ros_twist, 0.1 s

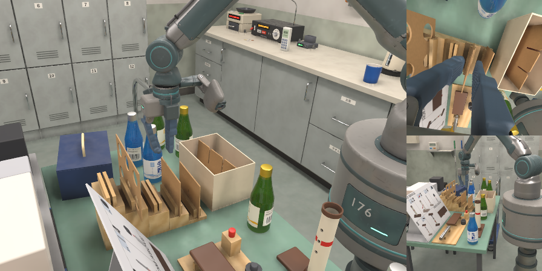R 463 -419 194, 0 0 -100, -99 17 0, 20. Base. Camera 840 244 628, -53 -71 -46, -81 58 3

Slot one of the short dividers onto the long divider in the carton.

twist: {linear: {x: 0.004, y: 0.005, z: -0.102}, angular: {x: 0.04, y: 0.00, z: 0.00}}
gripper: {position: 0.020}
cmd_vel: {linear: {x: 0.000, y: 0.000}, angular: {z: 0.00}}
